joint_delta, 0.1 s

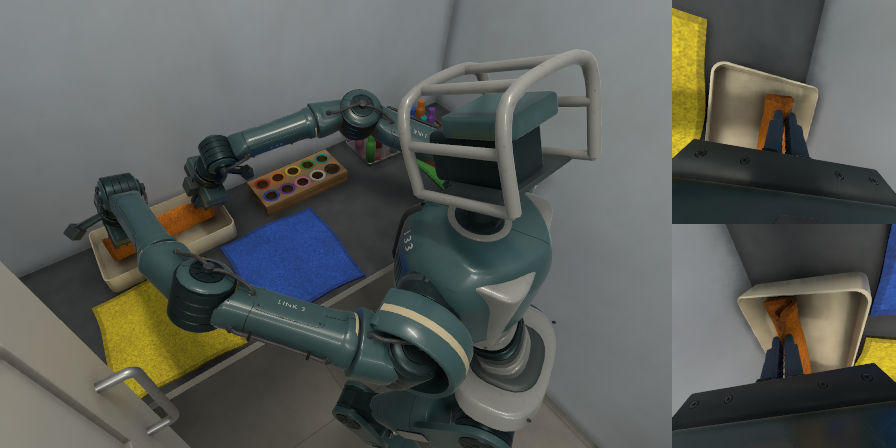R joints 109 -9 -110 50 -86 67 -5, 636 75 82, 51 3 -86, -79 42 -46, 4. L joints 110 23 -120 50 -78 59 93, 719 247 82, 51 4 -86, 79 -41 45, 6. Torso joints 245. Base. Camera -5 513 781, 34 -57 -75, -87 -50 -2

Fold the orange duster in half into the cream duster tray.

R498500502499503501499496 L501502499505499499502501 B500500500
